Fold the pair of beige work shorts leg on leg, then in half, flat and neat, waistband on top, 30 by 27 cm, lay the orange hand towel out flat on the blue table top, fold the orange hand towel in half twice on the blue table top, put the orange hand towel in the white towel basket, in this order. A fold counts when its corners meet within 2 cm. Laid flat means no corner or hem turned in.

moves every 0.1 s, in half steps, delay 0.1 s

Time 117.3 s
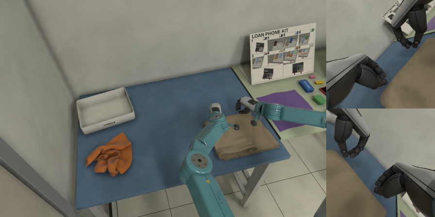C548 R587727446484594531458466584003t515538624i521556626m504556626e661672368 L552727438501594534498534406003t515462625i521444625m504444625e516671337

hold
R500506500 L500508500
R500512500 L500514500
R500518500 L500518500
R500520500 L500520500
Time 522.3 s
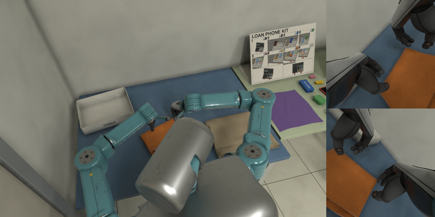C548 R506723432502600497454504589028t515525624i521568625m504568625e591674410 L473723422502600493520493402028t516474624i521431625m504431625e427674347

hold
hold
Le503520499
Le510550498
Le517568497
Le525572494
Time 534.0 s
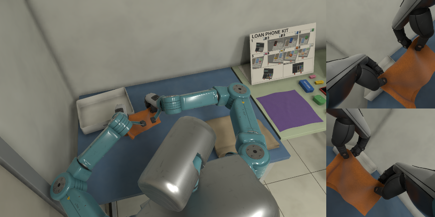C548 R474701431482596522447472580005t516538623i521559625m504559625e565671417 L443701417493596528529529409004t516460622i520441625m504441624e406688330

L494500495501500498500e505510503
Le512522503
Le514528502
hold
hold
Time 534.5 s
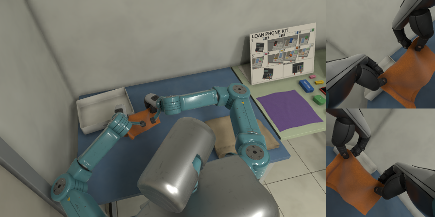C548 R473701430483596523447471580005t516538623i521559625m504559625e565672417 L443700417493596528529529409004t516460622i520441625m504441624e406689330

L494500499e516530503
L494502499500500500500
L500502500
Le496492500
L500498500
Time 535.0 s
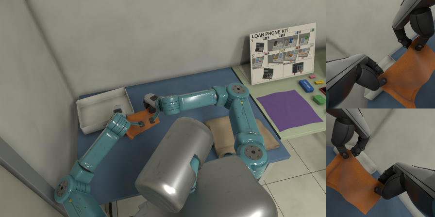C548 R473701430483596523447472580005t516538623i521559625m504559625e565672417 L442701417493596528529529409004t516460622i520441625m504441624e408692331

R498500499
hold
hold
hold
L500500500
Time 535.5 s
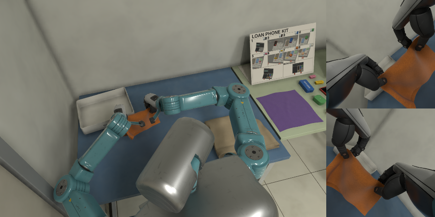C548 R473701430483596523447472580005t516538623i521559625m504559625e565672417 L442700417493596528529529409004t516460622i520441625m504441624e408691331

hold
hold
hold
hold
hold
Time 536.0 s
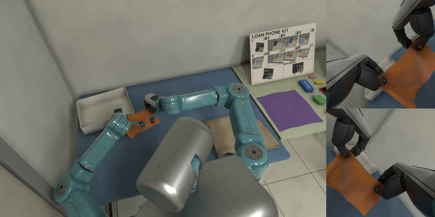C548 R473701430483596523447472580005t516538623i521559625m504559625e565672417 L442701417493596528529529409004t516460622i520441625m504441624e408691331

hold
hold
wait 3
Le519530502
Le541558508
Le553568509
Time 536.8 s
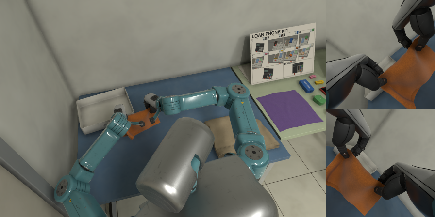C548 R473701430483596523447472580005t516538623i521559625m504559625e565671417 L442700417493596528529529409004t516460622i520441625m504441624e412697331

Le559564510
Le566558510
Le570552510
Le571544508
hold
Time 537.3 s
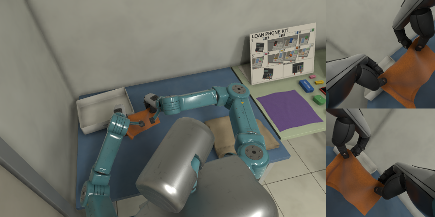C548 R473701430483596523447472580005t516538623i521559625m504559625e565671417 L442700417494596528529529409004t516460622i520441625m504441624e429712334

hold
hold
hold
hold
hold
hold
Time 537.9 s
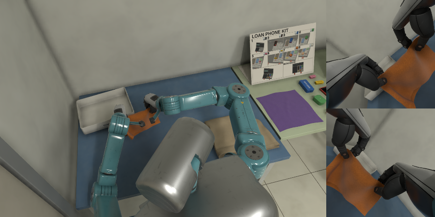C548 R473701430483596523447472580005t516538623i521559625m504559625e565671417 L442700417493596528529529409004t516460622i520441625m504441624e430712334

R494496499 L494498499
R489492499 L485494500
R483490499 L477490498e478488496
R480490500 L475490497e468484494
R477488498 L472490498500498500500e462480491
R475488497500502500500 L470490499e460478491
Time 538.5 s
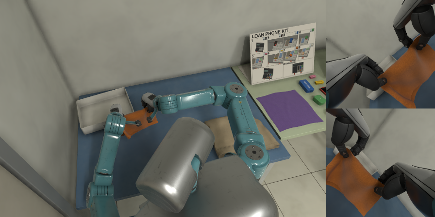C548 R469699430483596523447472580005t516538623i521559625m504559625e561670417 L438699416493596528529529409004t516460622i520441625m504441624e424709333

R474486499 L466488498e457476489
R471488500 L463490499e456474486
R467488500502500501500 L461490498e457474484
R467490500 L460490497e467480485
R465492499502502501500 L459490499e477488487
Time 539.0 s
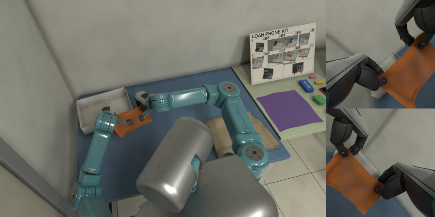C548 R461696430483596523448471580005t516538623i521559625m504559625e552668416 L429696416493596528530529409004t516460622i520441625m504441624e414703329

R469492501 L461492500
R479494502 L472496498
L487498499
hold
hold
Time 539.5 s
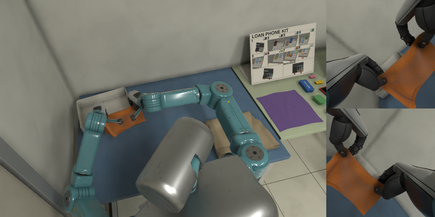C548 R455694430483596524448471580005t516538623i521559625m504559625e547668416 L422695416493596528530529409004t517460622i520441625m504441624e411702328

hold
hold
hold
hold
hold
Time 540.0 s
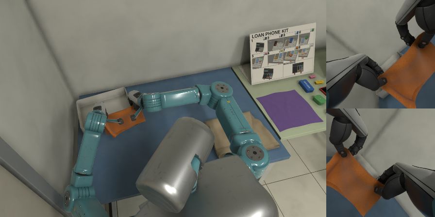C548 R455694430483596524448471580005t516538623i521559625m504559625e547668416 L422695416493596528530529409004t517460622i520441625m504441624e411702328

hold
hold
hold
Le509508504
Le532524512
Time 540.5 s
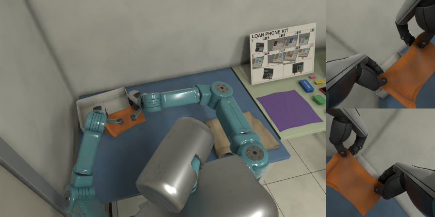C548 R455694430483596524448471580005t516538623i521559625m504559625e547668416 L422695416493596528530529409004t517460622i520441625m504441624e412702328

Le553536520
Le562536522
Le564532523
Le565526521
Le548516515
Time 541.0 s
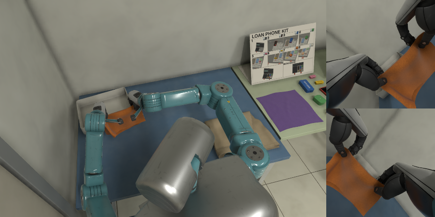C548 R455694430483596524448471580005t516538623i521559625m504559625e547668416 L422695416493596528530529409004t517460622i520441625m504441624e424709333

hold
hold
hold
hold
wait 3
R491500505 L486498502e481494493
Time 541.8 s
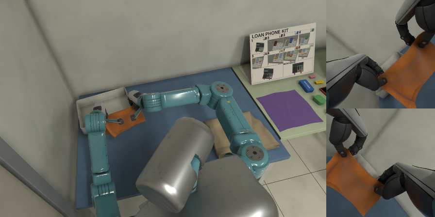C548 R455694430483596524448471580005t516538623i521559625m504559625e547668416 L422695416493596528530529409004t517460622i520441625m504441624e430711335

R478498505 L472496505e463486490
R464496506501502498500 L460494506502500501500e451480486
R463496505 L458494505e452480485
R476498504500502500500 L471496502
R492498503 L487496500500502500500
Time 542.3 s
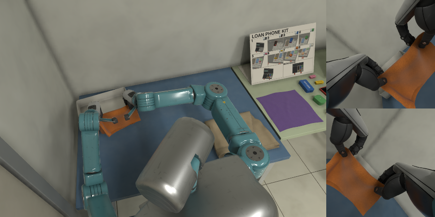C548 R449694430483596524449471581006t516538623i521559625m504559625e541667414 L416694417492596528529529409004t517460622i520441625m504441624e422708332

hold
R504500502
hold
hold
hold
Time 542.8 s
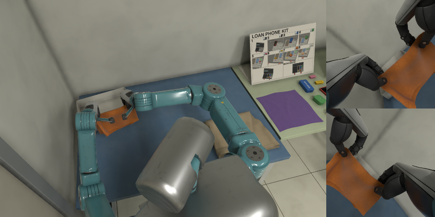C548 R447693430483596524449471581006t516538623i521559625m504559625e540667414 L414693417493596528529529409004t517460622i520441625m504441624e421707332

hold
hold
hold
hold
hold
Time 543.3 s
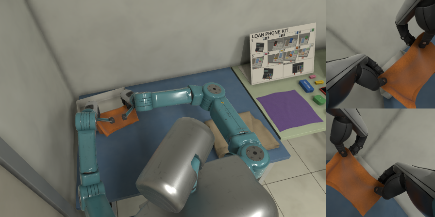C548 R447693430483596524449471581006t516538623i521559625m504559625e540667414 L414693417493596528529529409004t517460622i520441625m504441624e421707332

R485498504 L481498502e479490493
R466496506500502500500 L463496505e460478486
R460496506 L455494506e456474482
R469496506500502500500 L463494505e464476483
R485496504 L479496502502502501500e476484489
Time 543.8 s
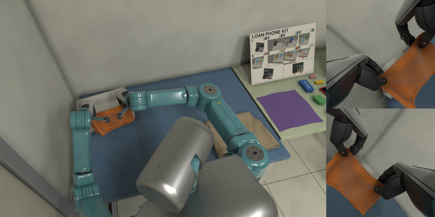C548 R441693431483596524450471581006t516538623i521559625m504559625e533666411 L407693418493596528529529409004t517460622i520441625m504441624e413702329

hold
hold
hold
L498500499500498500500
hold
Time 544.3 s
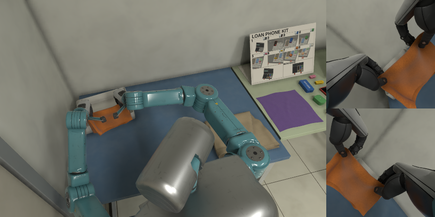C548 R439692431483596524450471582006t516538623i521559625m504559625e532666411 L406692419493595529527530409004t517460622i520441625m504441624e412702329

hold
hold
hold
hold
hold
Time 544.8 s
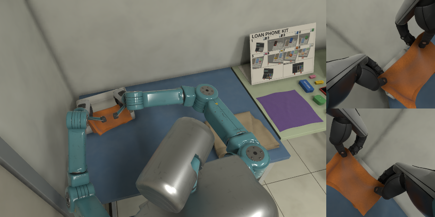C548 R439692431483596524450471581006t516538623i521559625m504559625e532666411 L406693419492595529528530409004t517460622i520441625m504441624e412702329

hold
hold
hold
hold
hold
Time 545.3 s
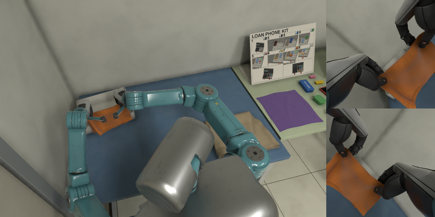C548 R439692431483596524450471581006t516538623i521559625m504559625e532666411 L406693419492595529528530409004t517460622i520441625m504441624e412702329

hold
hold
hold
Le505502504
Le521510512
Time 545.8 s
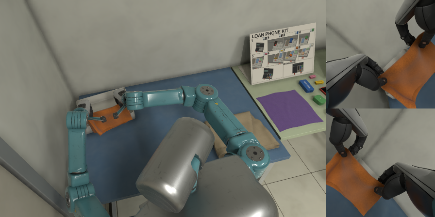C548 R439692431483596524450471581006t516538623i521559625m504559625e532666411 L406692419492595529528530409004t517460622i520441625m504441624e413702329

Le537518519
L500500500e546518524
Le541514521
L498500499499500502500
hold
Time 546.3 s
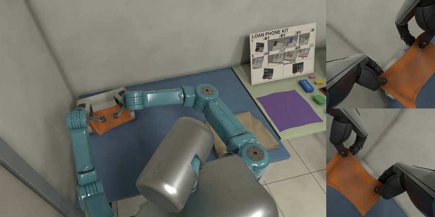C548 R439692431483596524450471582006t516538623i521559625m504559625e532666411 L406692419493596529528530409004t517460622i520441625m504441624e422706333

R502500501
hold
hold
hold
B507499501
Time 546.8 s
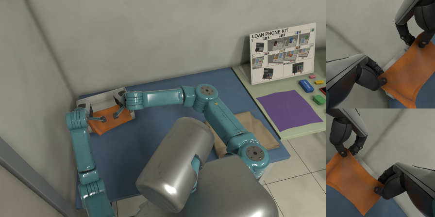C548 R439692431483596524450471582006t516538623i521559625m504559625e532666411 L406693419492596528528529409004t517460622i520441625m504441624e422706333

B521496500
B536493500
B545491500
B545491500
B536493500
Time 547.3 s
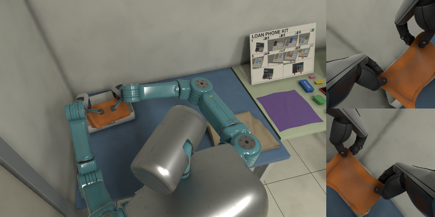C548 R433693447483596524450471581006t516538623i521559625m504559625e525666429 L400693434492596528528529409004t517460622i520441625m504441624e415706351

L501496498 B521496500
hold
hold
hold
hold
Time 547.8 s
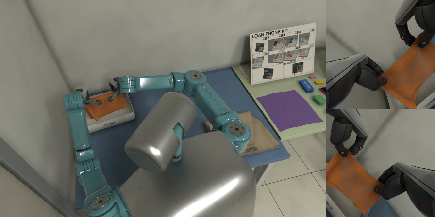C548 R431692454483596524450471581006t516538623i521559625m504559625e523666433 L398692441492596528528530409004t517460622i520441625m504441624e413706356

hold
hold
hold
R500500500 L500500500
hold
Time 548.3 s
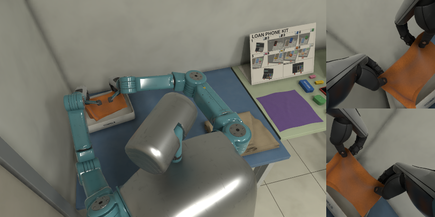C548 R431692454483596524450471581006t516538623i521559625m504559625e523666433 L398692441492596528528529409004t517460622i520441625m504441624e413706356

hold
hold
hold
hold
hold
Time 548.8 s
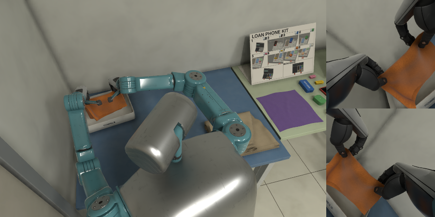C548 R430692454483596524450471582005t516538623i521559625m504559625e523666433 L398693441492596528528530409004t517461622i520441625m504441624e413706356

hold
hold
hold
hold
hold
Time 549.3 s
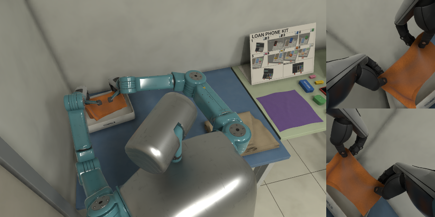C548 R431692454483596524450471582005t516538623i521559625m504559625e523666433 L398693441492596528528530409004t517461622i520441625m504441624e413706356

hold
hold
hold
hold
hold
